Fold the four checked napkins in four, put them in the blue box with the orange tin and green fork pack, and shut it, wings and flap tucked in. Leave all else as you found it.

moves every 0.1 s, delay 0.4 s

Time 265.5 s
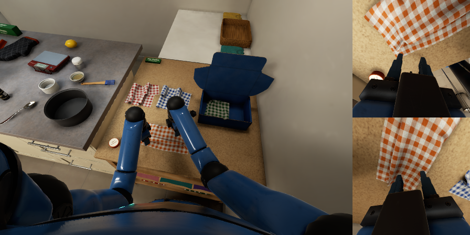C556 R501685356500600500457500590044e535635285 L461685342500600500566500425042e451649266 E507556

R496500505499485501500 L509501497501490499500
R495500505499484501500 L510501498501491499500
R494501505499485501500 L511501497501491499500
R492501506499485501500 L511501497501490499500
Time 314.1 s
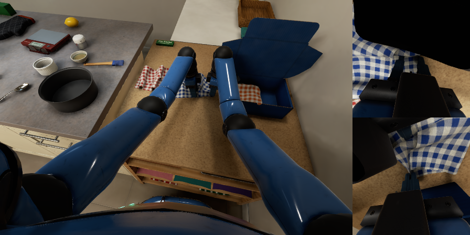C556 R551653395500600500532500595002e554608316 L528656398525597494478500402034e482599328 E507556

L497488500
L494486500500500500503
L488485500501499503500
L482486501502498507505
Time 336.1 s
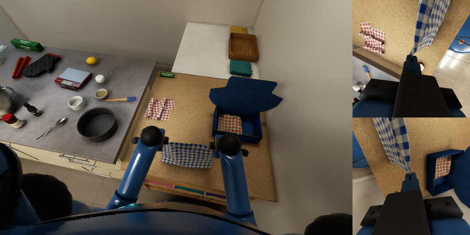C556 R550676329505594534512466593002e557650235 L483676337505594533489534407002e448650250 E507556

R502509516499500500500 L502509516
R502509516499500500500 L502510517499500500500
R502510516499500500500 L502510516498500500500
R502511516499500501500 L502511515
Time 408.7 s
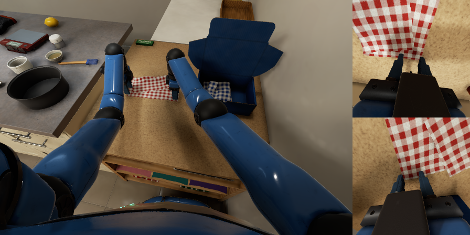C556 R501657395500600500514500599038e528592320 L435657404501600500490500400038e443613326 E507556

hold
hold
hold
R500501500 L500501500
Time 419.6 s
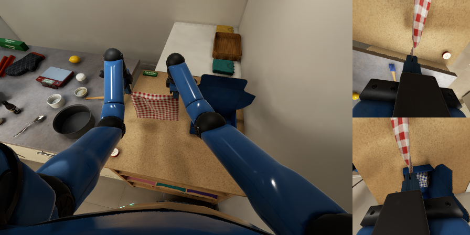C556 R502657392501600509512490599002e530607312 L436657400501600509488509401002e443621319 E507556

R505501474505500499500 L505500474505500499500
R505502475505500499500 L504501475504500499500
R505502475504500499500 L504502476504500499500
R504502475504500499500 L504502475505500499500
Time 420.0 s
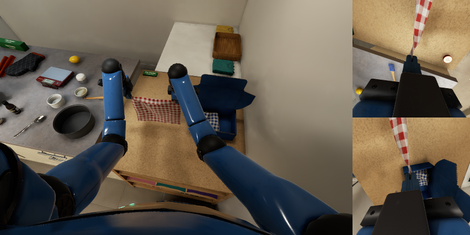C556 R505657382502598521512479597002e532623299 L438657391502598521487522403002e444633306 E507556

R504502474504500499500 L504503474505500499500
R504503474504500500500 L504503475504500499500
R503503475505500500500 L503502475504500500500
R503503475504500499500 L503502474504500500500
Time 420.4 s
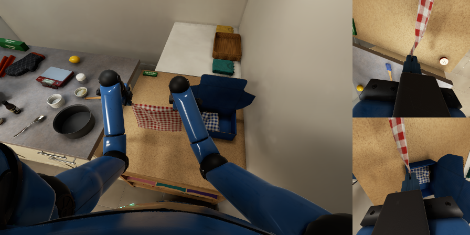C556 R507658371503596528512471595002e535633287 L440658379504596528488529405002e445640293 E507556

R503503474502500499500 L503503474
R502503474501500500500 L502503475501500499500
R502503474501500500500 L502503475
R502503474 L502503474501500500500
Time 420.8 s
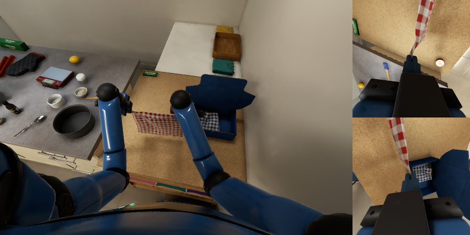C556 R508659360504594535512465593002e539640276 L441659368504594535488535407002e447646280 E507556

R501503474 L501503473
R501503474 L501503473
R501503473 L501503474
R502504474 L501504474
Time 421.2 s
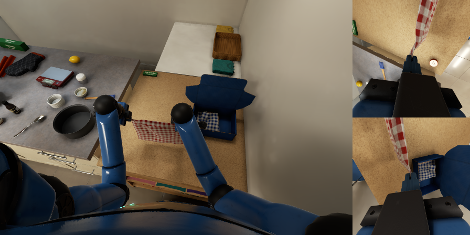C556 R509661348504593537511463592002e542645266 L442660356505593536488537408002e448648268 E507556

R501504474501500500500 L501504474
R501503476 L501503477
R500503480 L501503480501500500500
R500502486 L500502485
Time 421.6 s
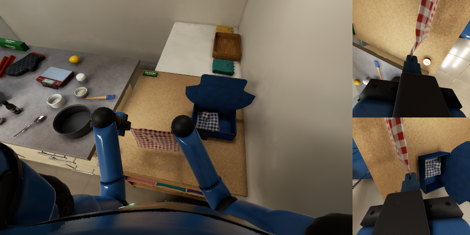C556 R510662336504593537511463592002e546647257 L443662345505593537488537408002e449650256 E507556

R500502491 L499501491
R500501496 L500501496
L500501499
hold
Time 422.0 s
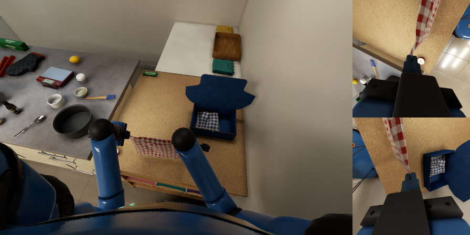C556 R510663328504593538512462592002e549649250 L443663336505593538488538408002e451649246 E507556

hold
hold
hold
hold
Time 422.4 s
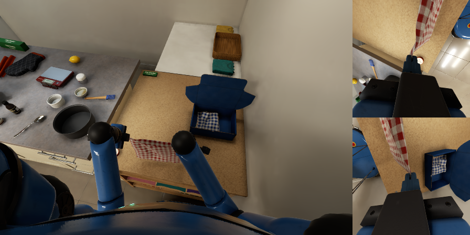C556 R510664326504593537512462592002e550649249 L443664335505593537488538408002e451649244 E507556

hold
hold
hold
hold
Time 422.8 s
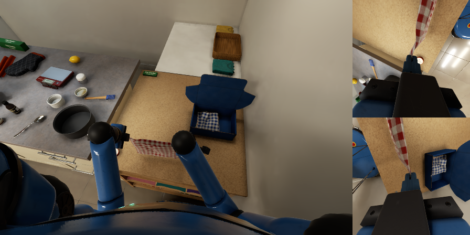C556 R510664326504593537512462592002e550649249 L443663335505593537488538408002e451649245 E507556

hold
hold
hold
hold
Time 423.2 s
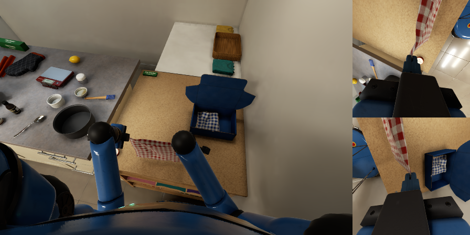C556 R510664326504593537512462592002e550649249 L443663335505593537488538408002e451649245 E507556

hold
hold
R500502500 L500502501
R500505502499500500500 L501506502499500500500
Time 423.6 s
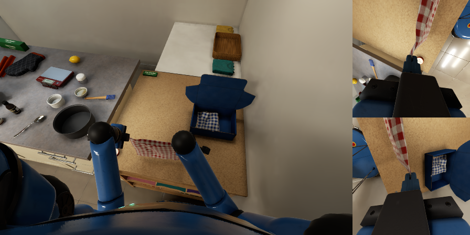C556 R510664326504593537512462592002e550649249 L443663335505593537488538408002e451649245 E507556

R500509504 L501509504
R501511506499500500500 L501511506499500500500
R502511509 L502511510
R502510513499501500500 L502510513499500500500
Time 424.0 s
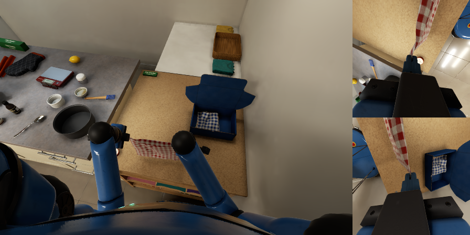C556 R510665327504593537512463592002e550649250 L443665335505593537488537408002e451649245 E507556

R502509516498500500500 L502509516
R502507518 L503507518499500500500
R502507519 L503507518
R502508518499500500500 L502507518499500500500
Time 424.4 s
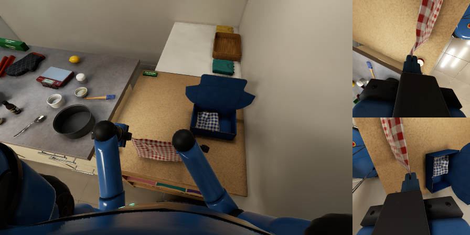C556 R511670331504593535512464593002e549649251 L444670339505594535488535407002e450650248 E507556

R502507517 L502508517
R502507517499500500500 L502508517499500500500
R502508516499500500500 L502508517
R503509516499500500500 L502508516499500500500
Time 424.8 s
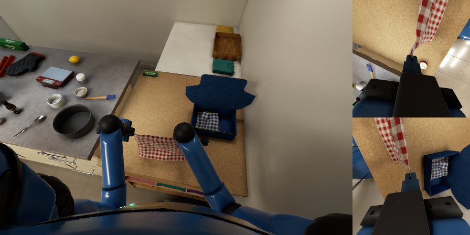C556 R511673339504594533512467594002e547648256 L445673347505594533488534407002e450650255 E507556

R502509516499500500500 L502509516499500501500
R502510516 L502510516499500501500
R502510516499500501500 L502511515499500500500
R502511514 L502511514
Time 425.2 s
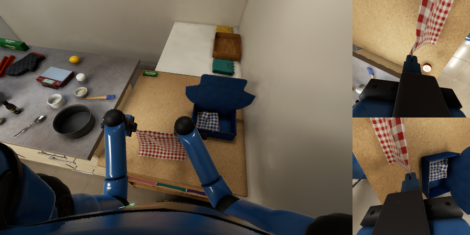C556 R513677346504595531512468594002e546647261 L446677355505595532488532406002e449649262 E507556

R502512514 L502512514499500500500
R502513513499500500500 L502512514
R502513513 L502512513
R502513514 L501513513500500500500
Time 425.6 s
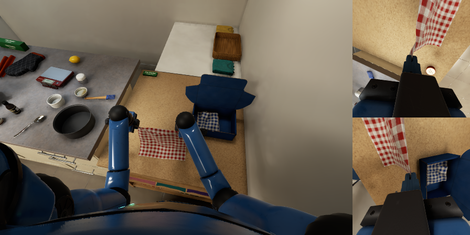C556 R513682353504595530512470595002e545645266 L447682362504595530488530405002e449649267 E507556

R502513513500500500500 L501514513499500500500
R501513513499500500500 L502513513
R501513513 L502513513
R502512514 L502513514500500500500
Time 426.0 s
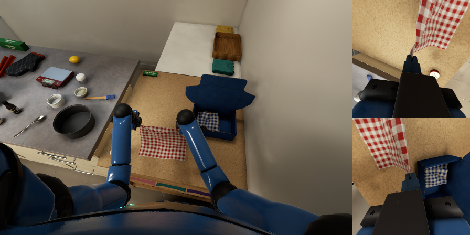C556 R514688360504596528512471595002e544644270 L447688368504596529488529405002e449648273 E507556

R502513513 L502513514
R502513514502500500500 L502512514501500500500
R502512514 L502512514502500500500
R502512514502500500500 L502512514502500500500
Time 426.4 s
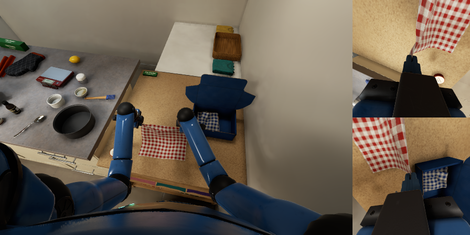C556 R515694366504596527512473595002e543641276 L448694374504596528488528405002e449646278 E507556

R502512514502500500500 L501512514502500500500
R502512514502500500500 L501512514502500500500
R502512515502500500500 L502512514502500500500
R502512514502500500500 L502512514502500500500
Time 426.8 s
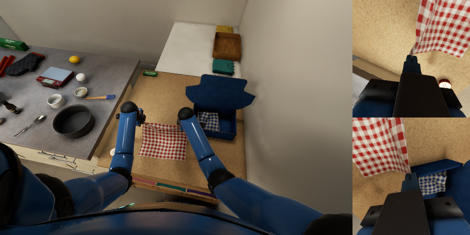C556 R516700372504596529512470595002e542639280 L449700381504596529488530405002e449645283 E507556

R501511512502500500500 L502511513502500499500
R501509511502500500500 L502509511502500499500
R501506508 L501506507
R501503505 L501504504501500500500
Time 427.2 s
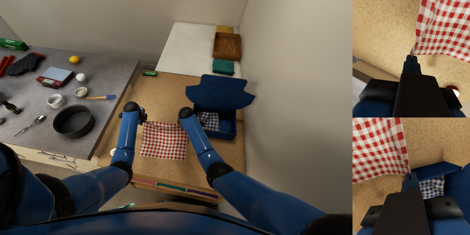C556 R517706379504595532512468594002e541636286 L450706387504595532488532406002e449642289 E507556

R501502501 L500501502
L500500500
hold
hold
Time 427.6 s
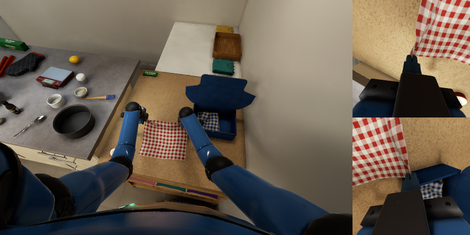C556 R517709382504594533512466593002e540633290 L450709391505594534488534407002e449641292 E507556

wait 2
R499500498 L499500498499500500500
R499501495499500500500 L499501495
R498502491497500500500 L499502491497500501500
R498502487496500500500 L498503487495500501500
R497502485495500500500 L497502485495500501500
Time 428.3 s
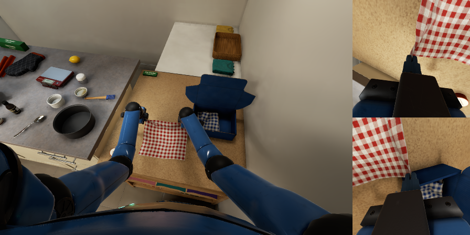C556 R517710382504594533512466593002e540633289 L450710391505594534488534407002e449641292 E507556

R497503483494500501500 L497502483494500501500
R497501483494500501500 L497501481493500501500
R498501482493500501500 L498500481493500501500
R498499481492500501500 L498499482493500501500
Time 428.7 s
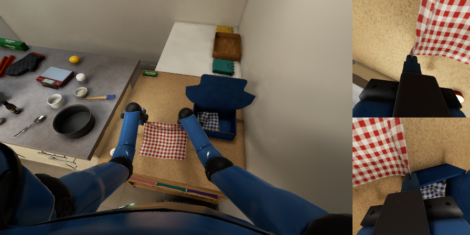C556 R516711378504596529512471595002e540634288 L450711386504596528488529405002e449642290 E507556

R498498481492500501500 L498499482492500501500
R497498482492500501500 L498498482492500501500
R498499481492500501500 L498499481492500501500
R498500482493500501500 L498500482493500501500
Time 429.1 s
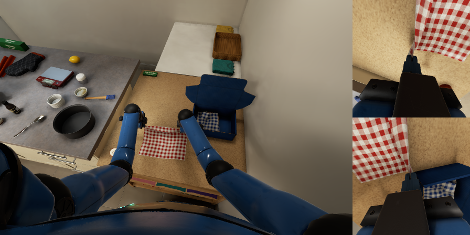C556 R515711370503598519512481597002e540636285 L448711378502598519488519403002e449643288 E507556

R498502482494501500500 L498502483494500501500
R498504482495501500500 L498504483494500500500
R498506483495500501500 L498505482494500500500
R498507483494500501500 L498506483494500501500
